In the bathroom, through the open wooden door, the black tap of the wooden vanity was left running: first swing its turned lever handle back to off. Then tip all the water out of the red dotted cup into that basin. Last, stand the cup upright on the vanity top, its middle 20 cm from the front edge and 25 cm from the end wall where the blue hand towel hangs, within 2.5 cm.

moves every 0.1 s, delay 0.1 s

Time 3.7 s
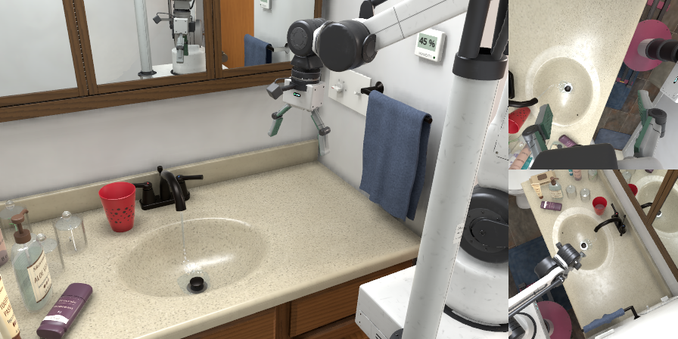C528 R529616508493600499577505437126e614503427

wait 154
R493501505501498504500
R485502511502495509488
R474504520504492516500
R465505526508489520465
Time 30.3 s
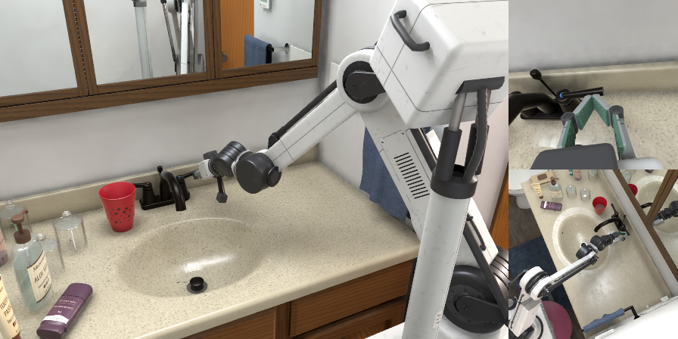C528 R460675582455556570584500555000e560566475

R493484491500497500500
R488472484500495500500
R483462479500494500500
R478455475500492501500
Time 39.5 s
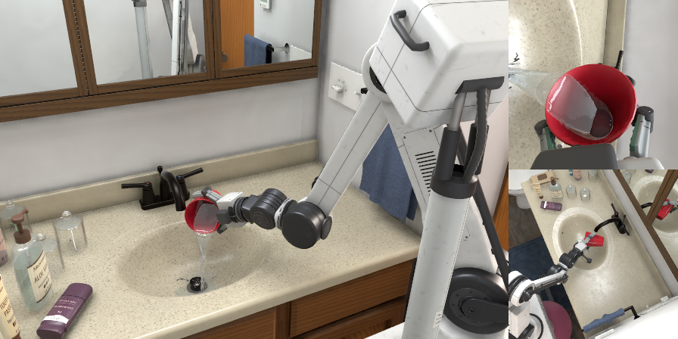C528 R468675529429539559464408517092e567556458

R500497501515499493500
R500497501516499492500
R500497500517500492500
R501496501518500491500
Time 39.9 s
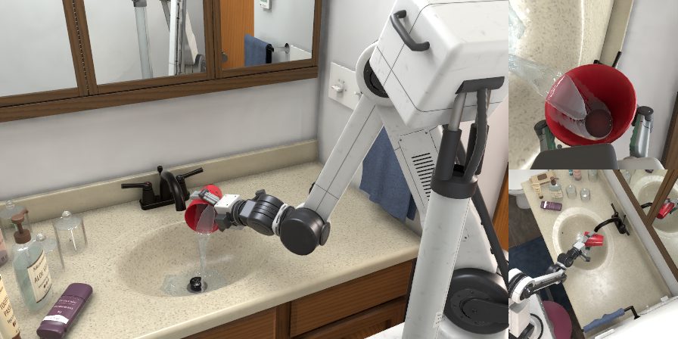C528 R468674529431533565455410499092e564557457

R500496501519500490500
R500495501519501490500
R500495500518501490500
R500496500515501492500
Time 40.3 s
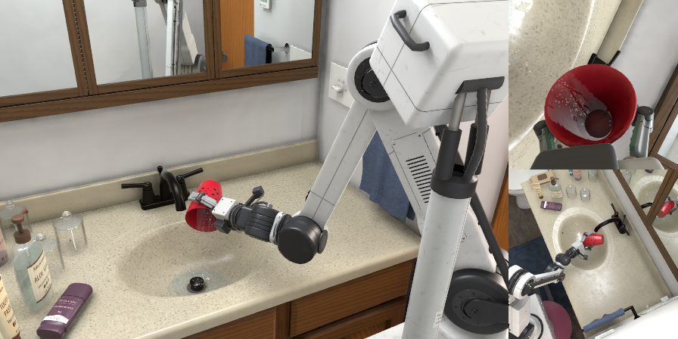C528 R468673529435525572445419479091e560559457

R500497500511501494500
R500499501506501497500
R501499500
R501500500501500500500
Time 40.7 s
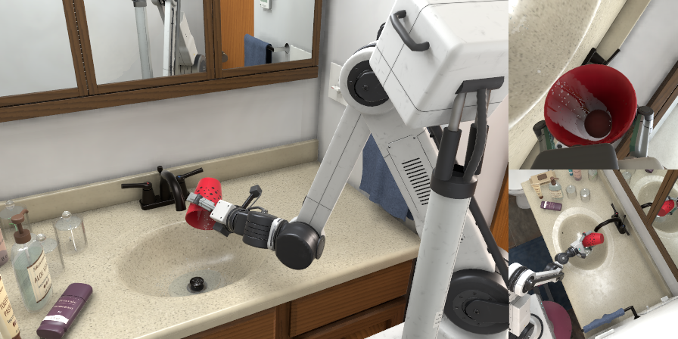C528 R468672529437521575440426470091e557561457

hold
R500500500
hold
hold
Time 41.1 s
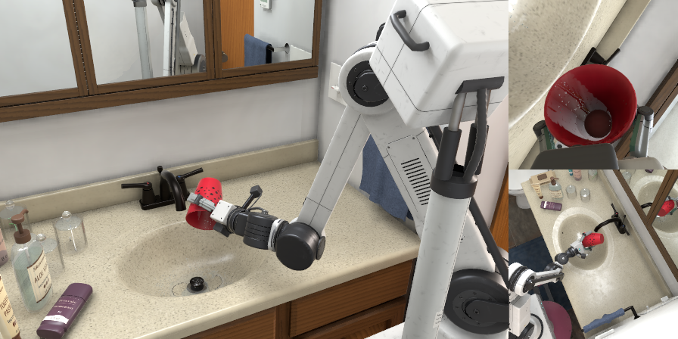C528 R468672529437520575440426470091e557561457

hold
hold
hold
hold
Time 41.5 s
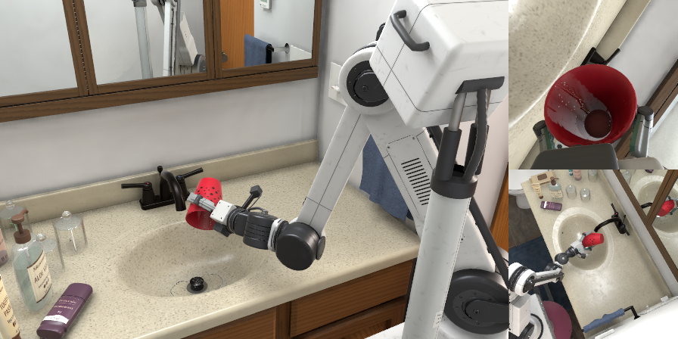C528 R468672529437520575440426470091e557561457

R500500500495501504500
R501500500490502509500
R503500501482504515500
R506500502476505520500
